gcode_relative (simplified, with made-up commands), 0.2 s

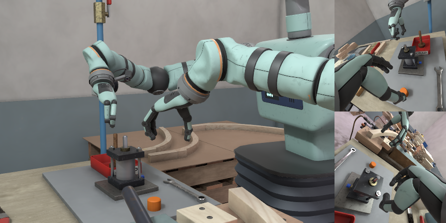R 558 -51 166, -4 2 -100, 7 100 2, 11, tips 14 22 91, 14 56 92, 6 36 62. L 465 137 179, -14 -31 -94, -85 52 -4, 60, tips 12 -3 104, 20 -76 105, 5 -75 105. Base. Camera 705 865 346, -30 -94 -15, -95 31 0

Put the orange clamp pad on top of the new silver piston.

T1 G91 G1 X-3.6 Y-17.1 Z3.3 A1.2 B2.8 C-6.9 S12.4
T1 M100 (index) 0.0 1.2 0.0
T2 G91 G1 X4.0 Y2.1 Z-8.1 A-2.2 B1.0 C6.9 S60.0
